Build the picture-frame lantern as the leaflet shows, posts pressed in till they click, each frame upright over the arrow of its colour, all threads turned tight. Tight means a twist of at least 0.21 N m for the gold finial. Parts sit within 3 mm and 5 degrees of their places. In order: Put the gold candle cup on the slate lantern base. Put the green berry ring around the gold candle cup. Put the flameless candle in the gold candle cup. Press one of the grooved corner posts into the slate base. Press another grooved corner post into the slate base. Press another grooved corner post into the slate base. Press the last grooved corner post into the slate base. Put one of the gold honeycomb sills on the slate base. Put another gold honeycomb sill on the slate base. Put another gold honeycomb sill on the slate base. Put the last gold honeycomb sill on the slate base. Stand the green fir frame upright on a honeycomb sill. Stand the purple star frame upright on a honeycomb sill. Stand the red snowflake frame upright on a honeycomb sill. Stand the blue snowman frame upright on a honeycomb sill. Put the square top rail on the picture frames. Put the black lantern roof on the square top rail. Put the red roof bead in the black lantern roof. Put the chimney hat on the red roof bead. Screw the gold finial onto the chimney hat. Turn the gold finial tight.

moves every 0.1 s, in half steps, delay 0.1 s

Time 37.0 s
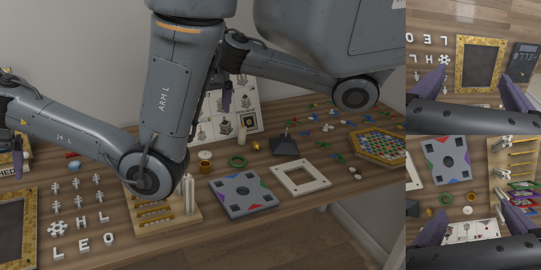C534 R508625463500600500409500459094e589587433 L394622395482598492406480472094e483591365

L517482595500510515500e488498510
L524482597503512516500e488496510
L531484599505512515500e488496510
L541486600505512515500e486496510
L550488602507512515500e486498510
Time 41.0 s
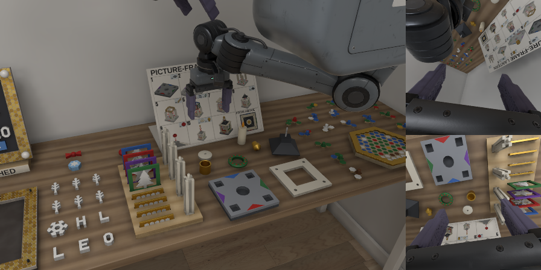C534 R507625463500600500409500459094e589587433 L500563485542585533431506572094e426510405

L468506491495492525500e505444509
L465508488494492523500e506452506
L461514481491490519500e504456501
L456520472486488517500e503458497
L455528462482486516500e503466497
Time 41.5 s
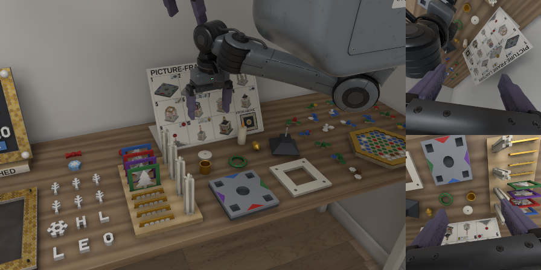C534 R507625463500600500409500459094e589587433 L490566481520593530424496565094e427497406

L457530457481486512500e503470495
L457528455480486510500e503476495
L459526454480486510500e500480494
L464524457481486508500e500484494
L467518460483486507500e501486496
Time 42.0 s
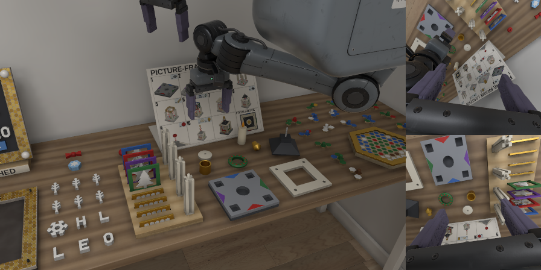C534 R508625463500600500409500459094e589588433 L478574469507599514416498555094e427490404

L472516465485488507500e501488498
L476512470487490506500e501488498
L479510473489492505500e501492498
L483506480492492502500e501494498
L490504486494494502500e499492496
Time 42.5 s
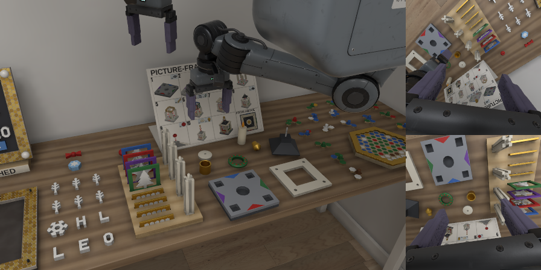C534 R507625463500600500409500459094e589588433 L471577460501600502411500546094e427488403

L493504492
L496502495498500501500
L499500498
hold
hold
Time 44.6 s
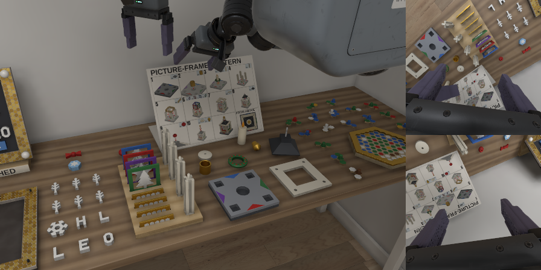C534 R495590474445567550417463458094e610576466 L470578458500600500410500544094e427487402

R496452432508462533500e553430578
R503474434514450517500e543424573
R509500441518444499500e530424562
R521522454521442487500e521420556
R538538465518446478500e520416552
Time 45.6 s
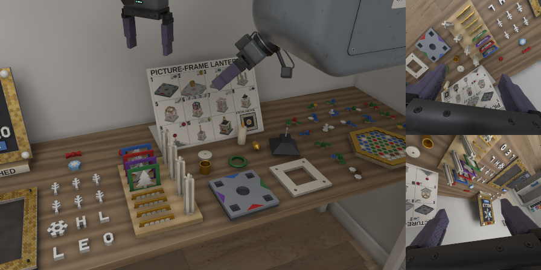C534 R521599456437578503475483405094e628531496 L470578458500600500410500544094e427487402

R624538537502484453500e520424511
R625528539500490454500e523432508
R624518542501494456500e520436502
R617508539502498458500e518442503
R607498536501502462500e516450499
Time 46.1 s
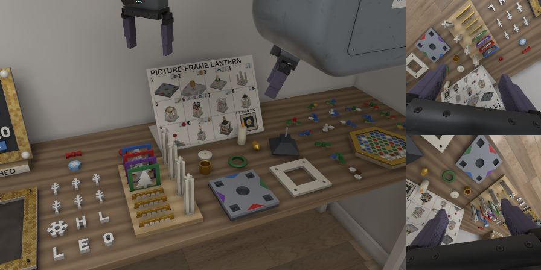C534 R555606466473596499478493403094e636513497 L470578458500600500410500544094e427487402

R595494531500504466500e516460499
R581492525499504471500e510468497
R563490520501504477500e508472498
R549490516501504483500e503480497
R533492511501504489500
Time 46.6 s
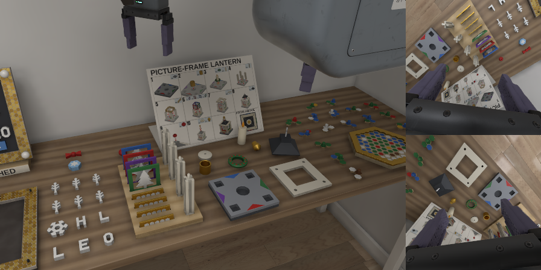C534 R576603473497600500473499404094e640504496 L470578458500600500410500544094e427487402

R516496505500502494500
hold
hold
hold
R498502501 L500502500
R498510501e498508501 L500510500e500510500
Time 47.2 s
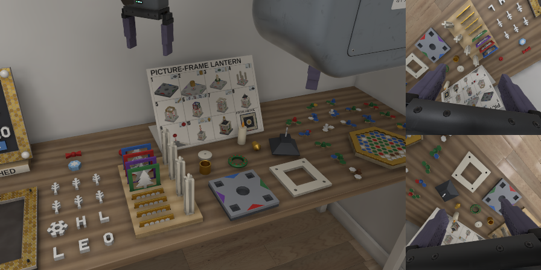C534 R578603473500600500472500404094e640504496 L470578458500600500410500544094e427487403

R500524500e500524500 L500524500e500524500
R502538499e500538500 L499538498e500538500
R500548500e500546500 L500548500e501544502
R500554500e498550501 L500554500e501548502
R500550500e498548501 L500550500e501548502
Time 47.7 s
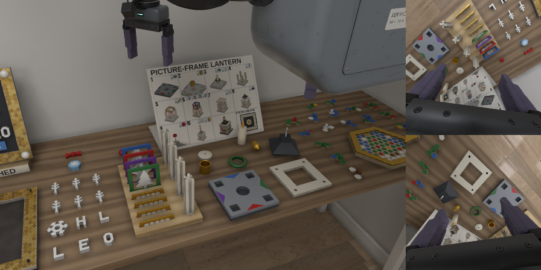C534 R578611473500600500472500404094e640511496 L470586458500600500410500544094e427495403

R500544500e500544500 L500544500e500546500
R500542500e500542500 L500542500e500544500
R500540500e500542500 L499542498e500542500
R500538500e500538500 L500538500e500538500
R501536502e502536499 L500536500e500536500
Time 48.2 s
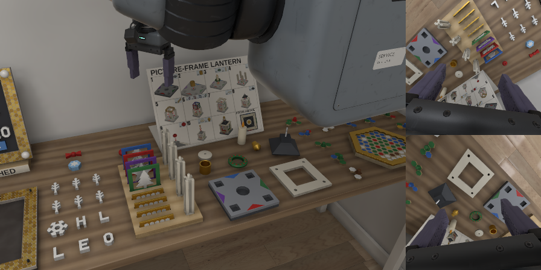C534 R578625473500600500472500404094e640526496 L470600458500600500410500544094e427510403

R501534502e500536500 L500534500e500534500
R500526500e502530499 L500526500e501530498
R500514500e502518499 L498512501e501520498
hold
hold
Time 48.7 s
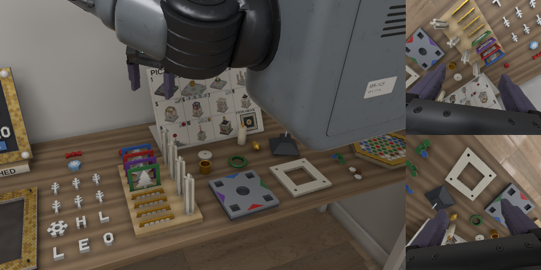C534 R578632473500600500472500404094e640532496 L470607458500600500410500544094e427516402

hold
hold
R467520502500478500468 L511524480500512500460e501492498
R435538505500456500500 L521550460500526500460e499498498
R416550505500444500500 L523562447500534500460e496520499
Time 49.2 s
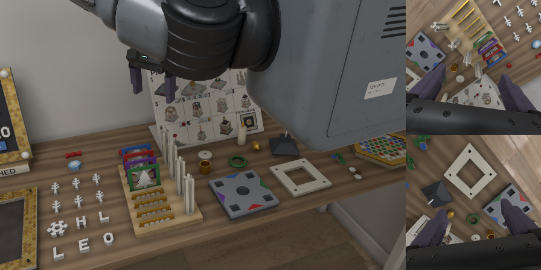C534 R571636474500600500489500401090e632534499 L472612454500600500415500553089e427516402

R412554506500440500500 L528568441500538500460
R410556507500438500500 L529572439500538500460
R406554508501438502500 L527570439500538500466
R406554508501438502500e400524493 L528568441500538500500
R408556507500438500500e397524486 L527562446502536499500
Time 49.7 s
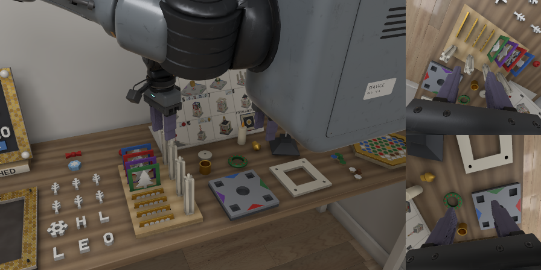C534 R545651476500600500546500411062e603543500 L480631437500600500440500580030e426526404

R409556509500436500500e401528478 L523554453502530499500
R408554507501436502500e406526472 L519548459500526500500e497540503
R411554509501438502500e408524466 L515540468500522500500e498544501
R413552508501440502500 L513532473500516500500e498536499
R420546506501446502500e429540459 L509522481500512500500e499526496
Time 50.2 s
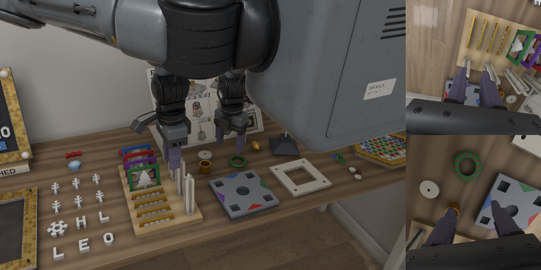C534 R522665477500600499585499448062e581549493 L485643427500600500459500591026e426535405

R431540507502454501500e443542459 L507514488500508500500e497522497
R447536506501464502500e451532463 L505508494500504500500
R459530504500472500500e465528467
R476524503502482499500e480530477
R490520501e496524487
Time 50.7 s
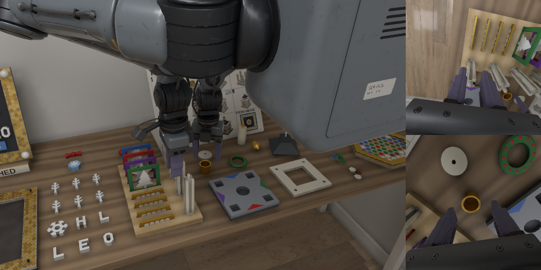C534 R507676478500600500598500483062e565559482 L486646425499600500464500593026e426540404

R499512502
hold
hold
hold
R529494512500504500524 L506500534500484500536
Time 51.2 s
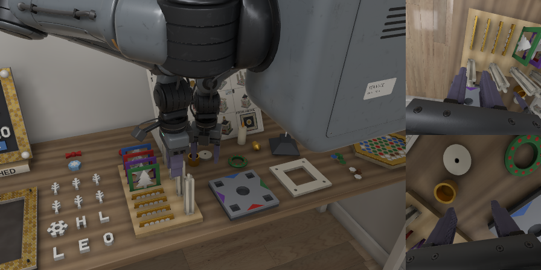C534 R506678479500600500599500484062e564562480 L486646425500600500464500593026e426540404

R560490524500508500500 L512500572500468500500
R583492537500512500500 L519502595499458498500
R589496538498512501500 L517504597499454498500
R591496537498512501500e582482542 L518502599500452500500
R593496538500514500500 L519502603500452500500
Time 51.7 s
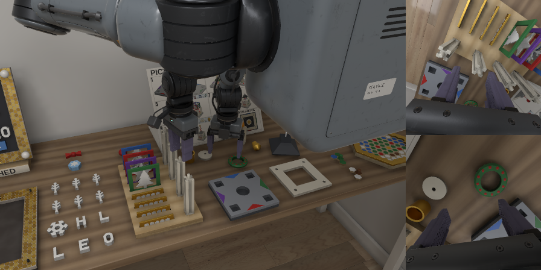C534 R527676488500600500597500474086e583558492 L490646449500600500431500572061e434542418

R591496537500514500500e592498528 L517506604500452500500e548508554
R585498532500512500500e590504521 L518512599500454500500e551512551
R576498529500512500500 L517532591501458502500e554530546
R563496527500510500500 L514556579501462502500e557544541
R553498523500508500500 L510572566502468499500e554552534
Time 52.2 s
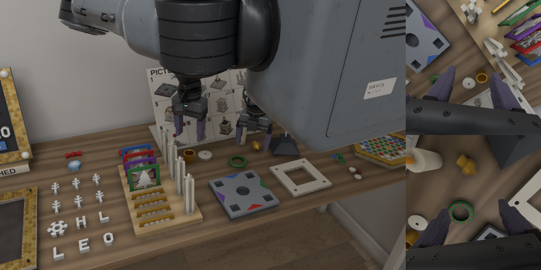C534 R549675497500600500593500463086e605556498 L494654476500600499407500537062e449548432

R543500518500506500500 L507576558502472499500e554554527
R531500511 L506572548502478499500
R519500507500502500500 L506564540502482501500
R509500503 L503556524501488502500
L502546514500494500500
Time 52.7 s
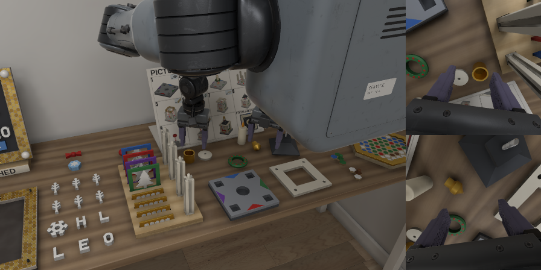C534 R557674500499600500591501459086e612555498 L496671488500600500402500518062e461560437

L500534506
L499524502
L500512500
hold
hold
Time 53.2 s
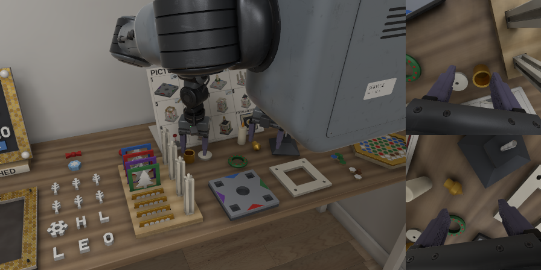C534 R557674500500600500591501459086e612555499 L496678489500600500401500516062e466566437

hold
L497468503
L494442506
L481460519e489470505
L474496525500498500500
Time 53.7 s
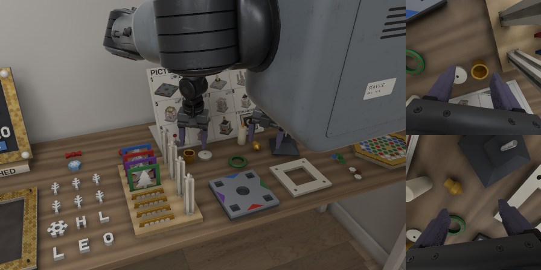C534 R557675500499600500591501459086e612555499 L494670491500600500401500516062e463560438

L484522517
L495536504
R500500500 L499534498
L500524500
hold
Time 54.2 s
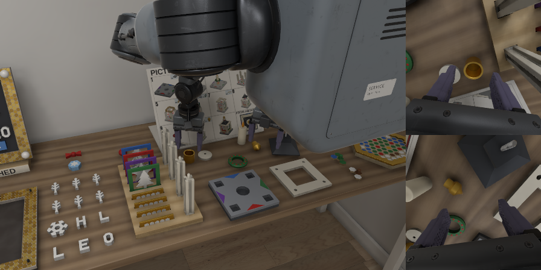C534 R557674500500600500591501459086e612555499 L492677493500600500401500515062e467565438

hold
L501500502
hold
hold
L501516498500502500500
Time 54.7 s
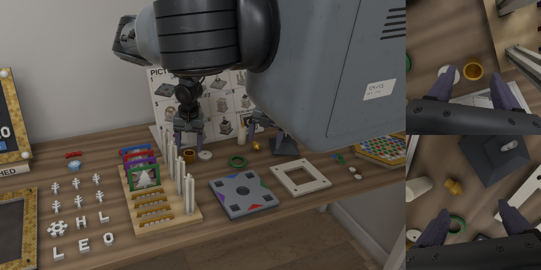C534 R557674500500600500591501459086e612555499 L492678493500600500401500515062e467565438

L501530498
L502532499
L499526502
L498520501
L500512500
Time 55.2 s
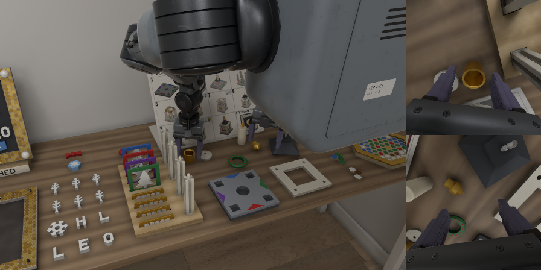C534 R557674500500600500591501459086e612555499 L492685493500600500401500516062e472570438

L500506500
hold
hold
L500498500500500500466
hold
hold
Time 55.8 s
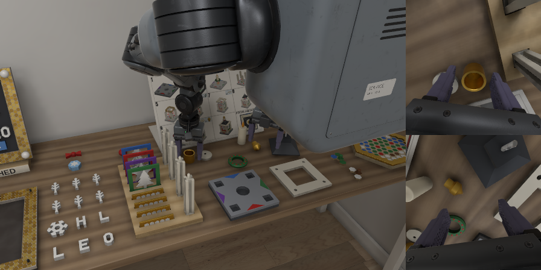C534 R557674500500600500591501459086e612555499 L492686493500600500401500516062e472571438

hold
hold
hold
hold
hold
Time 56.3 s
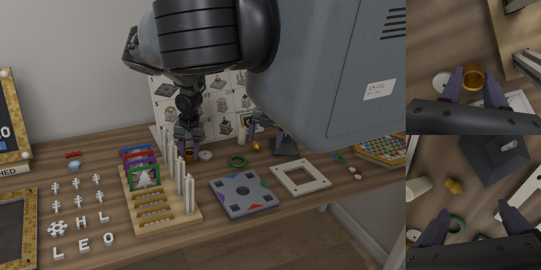C534 R557674500500600500591501459086e612555499 L492685493500600500401500516037e472571438

hold
L500490500
L500474500
L498450501
L503434497500502500500e463452501
L519432480500512500500e463448503
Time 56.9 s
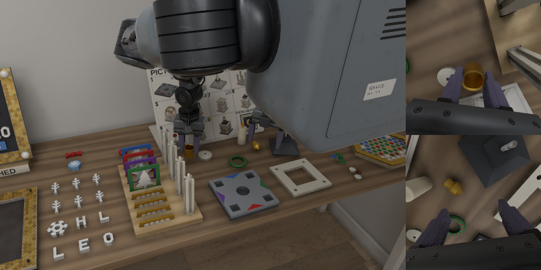C534 R557674500499600500591501459086e612555499 L492676493500600500401500517037e466564438

L538444459500522500500
L556472443500528500500
L565498434498532501500
L570508428498536501500
L568510429500536500500e510502505
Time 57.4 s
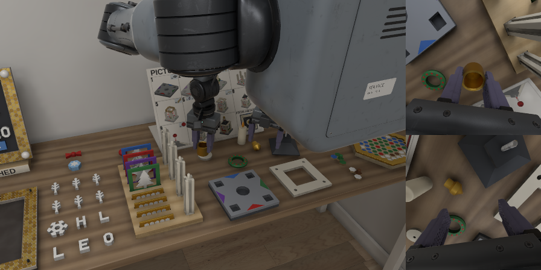C534 R557674500500600500591500459086e612555498 L508669477499600500410499543037e461559437

L567510431499536498500e517500509
L567508433499536498500
L565508434500534500500
L562510435498532501500
L554508444498528501500
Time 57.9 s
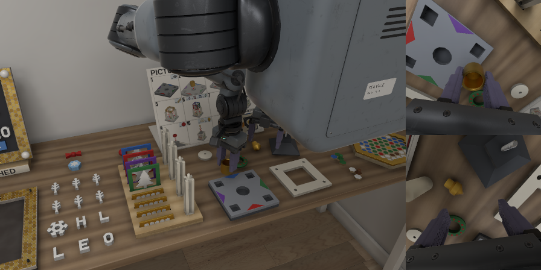C534 R557675500500600500591500459086e612555499 L526672459500600500429500571037e468561440

L546506452500524500500
L535510464500520500500
L525516473500514500500e523508506
L515518487500506500500
L505516496500502500500
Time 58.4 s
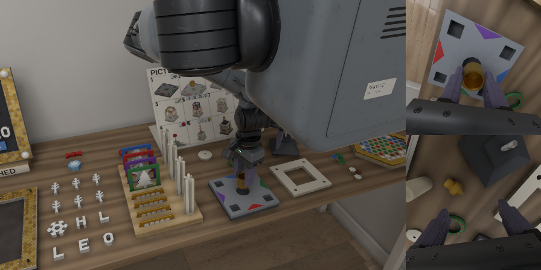C534 R557674500500600500591500459086e612555498 L535675450500600500441500581037e474565441

L499510498
hold
L500500500
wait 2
L500504500
L501510502
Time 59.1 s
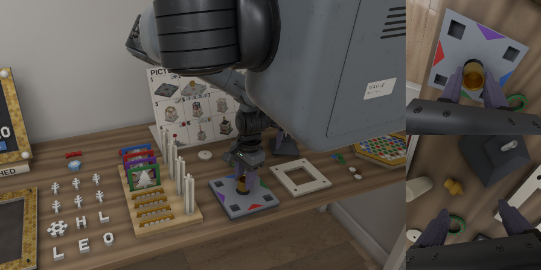C534 R557674500500600500591501459086e612555499 L535677450500600500442500581037e474566441

L500512500
L500510500
L500510500
L500512500
L500512500
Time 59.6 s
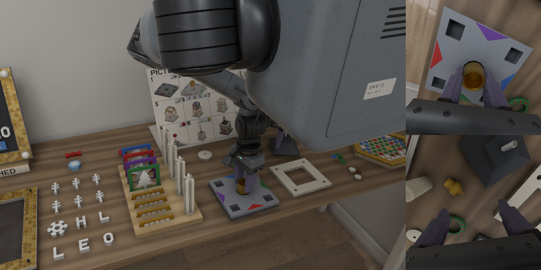C534 R557674500500600500591501459086e612555499 L535680450500600500442500581037e475568440

L500510500
L500510500
L500508500
L500506500
hold
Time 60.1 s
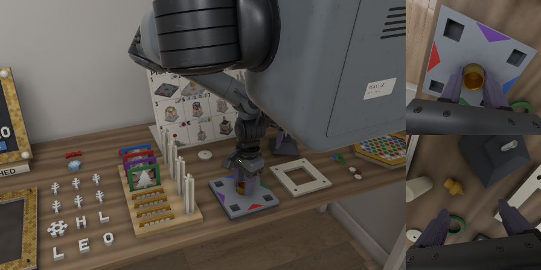C534 R557674500500600500591501459086e612555499 L535683450500600500442500581037e476569440

hold
L500500500500500500515
hold
hold
hold
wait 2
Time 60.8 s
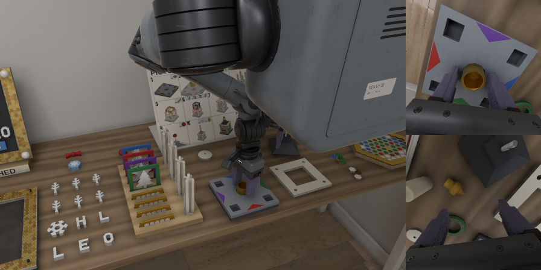C534 R557674500500600500591501459086e612555499 L535683450500600500442500581052e476569440

R493500496 L500494500
R467502489 L500474500
R444506480 L494456500500502500474
R432508475 L481444493e473458506
R432508475499502498500 L468440483500504500500
R439506477 L446444473500508500500
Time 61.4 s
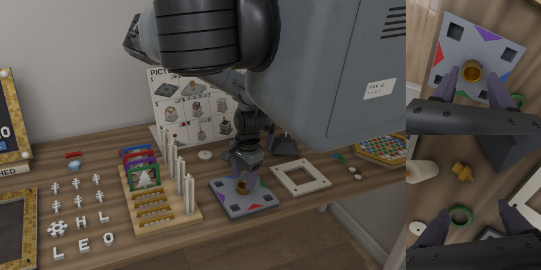C534 R545676496500600500591500459086e600559496 L532672449500600500443500582052e469561441

R450508480500500500500 L429448465500510500500
R465516488 L424448465500512500500e424450471
R479520494 L426448464498512501500e425446467
R491520497 L426448462498512501500e427446460
R498516499 L426450462500510500500e428448451
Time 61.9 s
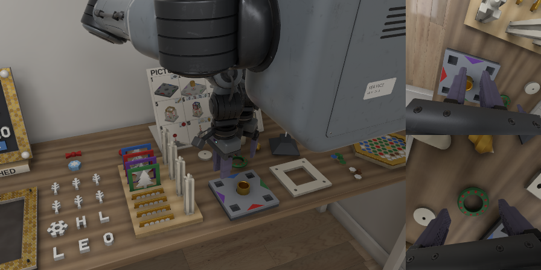C534 R534680492500600500591500459086e591563493 L513657439500600500452500588026e448547431

L426456464500510500500
R500502500 L429464465498510501500
R500500500 L436476469498510501500e438482433
L444484473500508500500e444500427
L453490477500508500500e456498438
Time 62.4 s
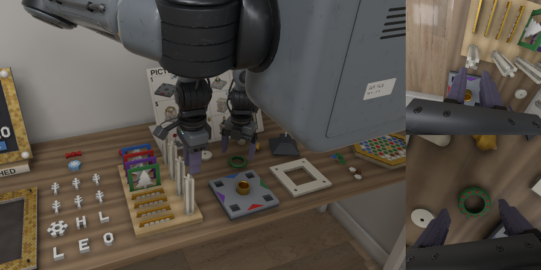C534 R534681491500600500591500459086e591564493 L494647429500600500460500592026e430540413

L461494483e468498451
L473498487500504500500e478502463
Re496494501 L483500491e487506472
Le496504489
hold
